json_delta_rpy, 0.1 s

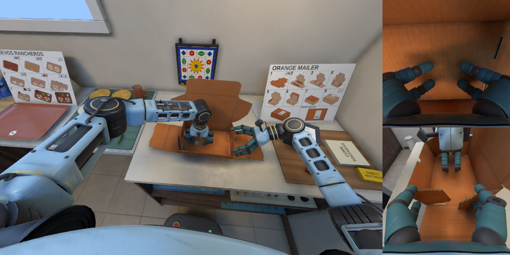R 474 -147 64, -6 86 -50, 100 2 -8, 105, tips 19 -61 131, 19 60 132, -19 63 131, -19 -61 131. L 488 23 -1, 0 0 -100, 3 100 0, 40, tips 19 28 113, 19 -28 112, -19 -28 112, -19 28 113. Base. Head 8 52. Camera 123 9 579, 61 9 -79, 14 -99 0

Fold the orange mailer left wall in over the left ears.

{"right": {"position": {"x": 2.1, "y": 0.3, "z": -0.1}, "rotation": {"roll": 0.1, "pitch": -0.4, "yaw": 0.2}, "grip": 0.79, "thumb": {"thumb_x": 0.1, "thumb_y": -2.1, "thumb_z": 0.6}, "index": {"index_x": 0.0, "index_y": 1.4, "index_z": 1.0}, "middle": {"middle_x": 0.0, "middle_y": 1.5, "middle_z": 0.8}}, "left": {"grip": 0.42}}
